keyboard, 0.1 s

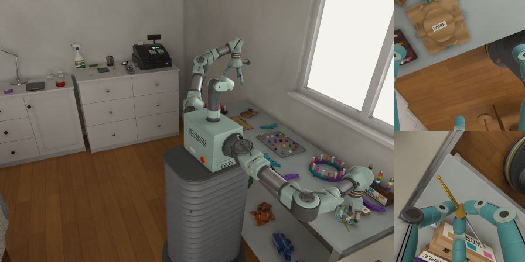R 655 937 905, 0 100 0, -53 0 85, 13, tips 0 -15 146, 13 7 146, -13 7 146. L 263 645 1879, 0 100 0, 55 0 -84, 142, tips 0 82 147, 71 -41 147, -71 -41 147. Base. Camera 1044, 1 49 87, 100 -2 0

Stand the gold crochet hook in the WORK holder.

R> r1 w2 q4 x13
